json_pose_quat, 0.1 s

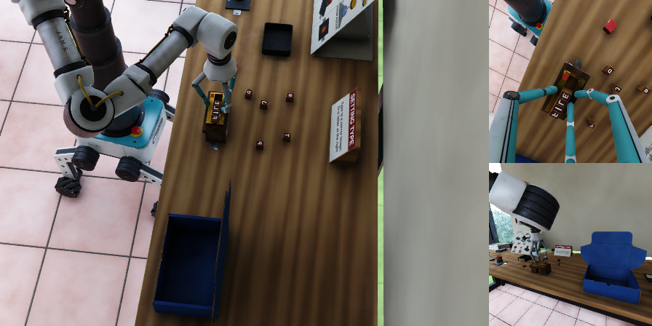R 457 -173 91, 1 -1 -100, 99 13 1, 33, tips 0 -38 199, 14 8 200, -13 8 200. Base. Camera 761 -1141 1568, -11 47 -87, 97 26 2
{"arm": {"position": [0.457, -0.173, 0.091], "rotation": [0.009, 0.660, 0.751, -0.001], "gripper": 0.033, "thumb": [0.000, -0.038, 0.199], "index": [0.014, 0.008, 0.200], "middle": [-0.013, 0.008, 0.200]}, "base": [0.000, 0.000, 0.000]}

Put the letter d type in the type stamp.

{"arm": {"position": [0.459, -0.167, 0.102], "rotation": [0.010, 0.630, 0.777, -0.001], "thumb": [0.000, -0.038, 0.200], "index": [0.014, 0.008, 0.199], "middle": [-0.013, 0.007, 0.200]}}
